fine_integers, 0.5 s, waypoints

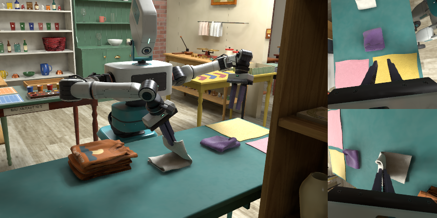R 491 -108 874, -6 47 -88, -4 -88 -47, 5. L 410 333 931, 13 -31 -94, -99 -1 -14, 36. Base. Camera 1396 -782 1350, -79 55 -29, 57 82 2
49132,-10821,87404,-26482,338,958,486,40982,33324,93147,20909,-21184,4805,3568,0,0,0

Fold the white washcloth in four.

49100,-14636,84365,-24758,539,1073,234,40977,33300,93141,20915,-21192,4795,3568,6,-12,-2
